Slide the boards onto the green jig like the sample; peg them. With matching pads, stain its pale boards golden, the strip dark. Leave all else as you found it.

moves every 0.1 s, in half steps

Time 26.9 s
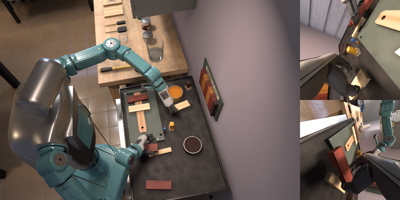C559 R481779350559581498503500600035t515523624i521572625m504573625e426768270 L509779408537592514463500593053t515487624i521419625m505419625e431729472

R486502572500478500500
R487506563500480500500
R489512553500484500500
R494518534500490500500
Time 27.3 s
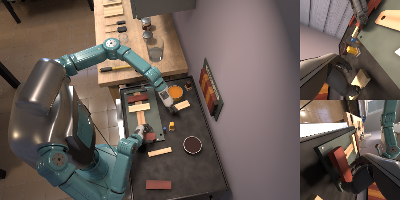C559 R478780366559581508487500599035t515523624i521572625m504573625e432771279 L509779408537592514463500593053t515487624i521419625m505419625e431729472

R497518517502494500500
R499512504
hold
hold
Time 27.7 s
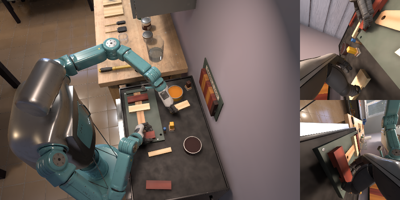C559 R478783368559580510484499599035t515523624i521572625m504573625e431772280 L509779408537592514463500593053t515487624i521419625m505419625e431729472

hold
R500504500499500504500
R500508502499502506500
R501508506501502506500
R500508512501502506500
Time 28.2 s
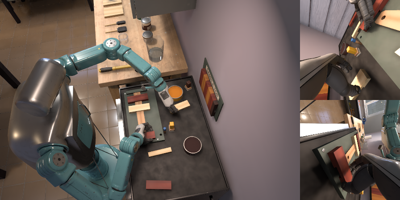C559 R478784368556582509485499599035t515523624i521572625m504573625e432772281 L509779408537592514463500593053t515487624i521419625m505419625e431729472

R498506521
R497502529
R494502536
R493502540
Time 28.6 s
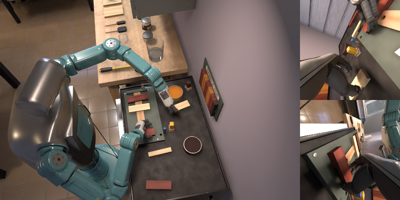C559 R477785374555583509485499599035t515523624i521572625m504573625e434774286 L509779408537592514463500593053t515487624i521419625m505419625e431729472

R490502555
R488502571t502524493i500485496m500493498 L500502500
R488502579t503527492i500483496m500492498e516514576 L500508500
R487502575t502522494i500486497m500494498e513512573 L500518500500500502500
